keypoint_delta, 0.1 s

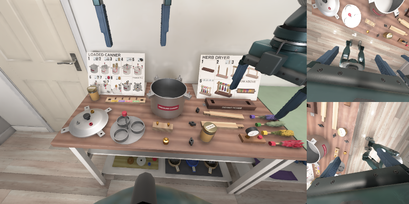R 255 194 243, 0 100 1, 41 1 -91, 110. L -38 76 301, 0 100 0, 100 0 6, 110. Base. Camera 574, 0 65 76, 100 0 0

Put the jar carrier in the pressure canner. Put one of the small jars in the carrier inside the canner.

R500501501500500500500500500 L500501502499500500499500500 B522498519
